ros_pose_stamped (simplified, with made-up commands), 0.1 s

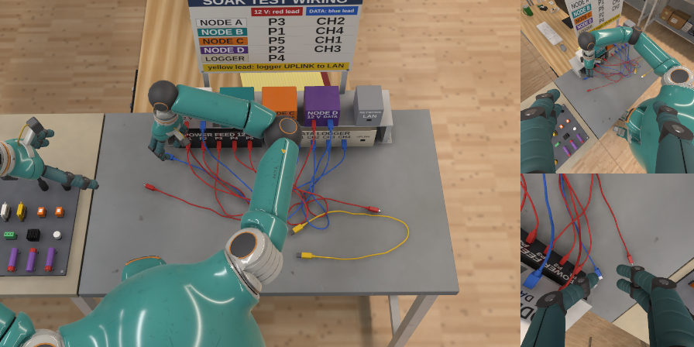R 484 -207 1024, 4 6 -100, -30 95 4, 25, tips 0 -21 145, 12 21 146, -12 21 147. L 295 29 1414, 19 -60 -78, -95 -30 0, 126, tips 0 75 145, 12 -74 147, -12 -74 147. Base. Camera -440 -32 2433, 45 -22 -86, -46 -89 -2
right_pose: {position: {x: 0.4838, y: -0.2070, z: 1.0236}, orientation: {x: -0.151, y: 0.988, z: 0.025, w: 0.026}}
right_gripper: {position: 0.0251}
right_thumb: {thumb_x: 0.0000, thumb_y: -0.0213, thumb_z: 0.1454}
right_index: {index_x: 0.0115, index_y: 0.0209, index_z: 0.1464}
right_middle: {middle_x: -0.0115, middle_y: 0.0209, middle_z: 0.1466}
left_pose: {position: {x: 0.2950, y: 0.0288, z: 1.4142}, orientation: {x: 0.760, y: -0.557, z: 0.271, w: 0.197}}
left_gripper: {position: 0.1261}
left_thumb: {thumb_x: 0.0000, thumb_y: 0.0751, thumb_z: 0.1454}
left_index: {index_x: 0.0115, index_y: -0.0740, index_z: 0.1466}
left_middle: {middle_x: -0.0115, middle_y: -0.0740, middle_z: 0.1466}
base: {forward: 0.0000, left: 0.0000, turn_left: 0.000}

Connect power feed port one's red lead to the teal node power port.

right_pose: {position: {x: 0.4865, y: -0.1799, z: 1.0107}, orientation: {x: -0.203, y: 0.979, z: 0.027, w: 0.025}}
right_gripper: {position: 0.0256}
right_thumb: {thumb_x: 0.0000, thumb_y: -0.0213, thumb_z: 0.1455}
right_index: {index_x: 0.0115, index_y: 0.0216, index_z: 0.1468}
right_middle: {middle_x: -0.0115, middle_y: 0.0212, middle_z: 0.1467}
left_pose: {position: {x: 0.2952, y: 0.0286, z: 1.4140}, orientation: {x: 0.760, y: -0.557, z: 0.271, w: 0.197}}
